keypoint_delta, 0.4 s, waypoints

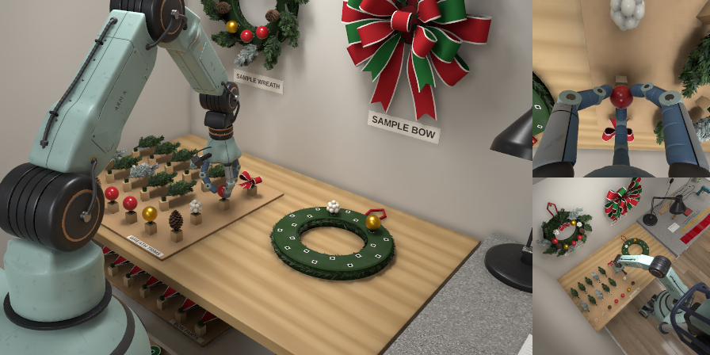R -90 623 1221, 4 100 5, -40 -3 92, 30, tips 0 -23 146, 20 12 146, -20 11 146. Base. Camera 690, 1 43 90, 100 -3 0

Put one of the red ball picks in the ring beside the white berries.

R504473498494499515507500485t500521490i476486485m526485484 B500500500
